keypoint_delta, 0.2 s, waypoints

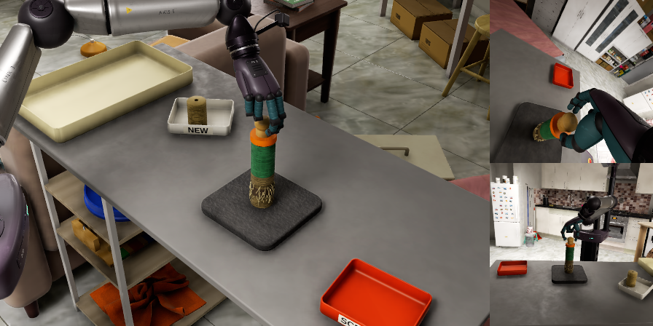R 42 648 1001, 0 100 1, 47 1 -88, 48, tips 15 15 124, 23 78 125, 6 78 125, -10 40 66, -21 39 60. Base. Camera 889, 0 60 80, 100 0 0

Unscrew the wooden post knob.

R499500501502500505495499492t500499500i500500500m500500501r500500500l500500501 B500500500
